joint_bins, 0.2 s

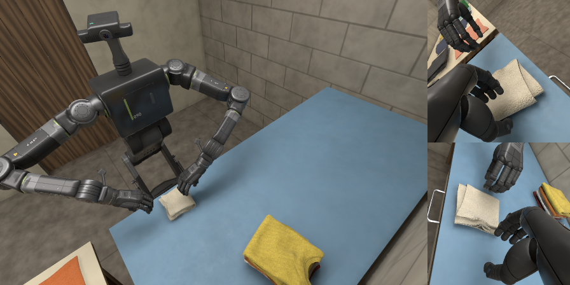R joints 44 81 -64 125 91 -38 -28, 335 -236 901, 4 8 -100, 47 88 9, 46, tips 15 16 124, 21 77 125, 4 77 125, -13 78 121, -27 80 109. L joints 67 32 -89 100 100 -44 -46, 366 -25 864, -4 -17 -98, 16 97 -17, 42, tips 15 -18 124, 21 -75 125, 4 -75 125, -13 -75 122, -28 -78 109. Torso joints 325. Base. Camera 956 -282 1712, -59 42 -69, 65 75 -9

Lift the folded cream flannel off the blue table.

128 128 128 128 128 128 128 122 128 128 128 128 128 128 128 128 128 128 128 128 128 128 128 122 125 130 123 131 130 117 112 128 128 128 128 128 128 128 128 128 128 128 128 128 128 128 128 128 128 128
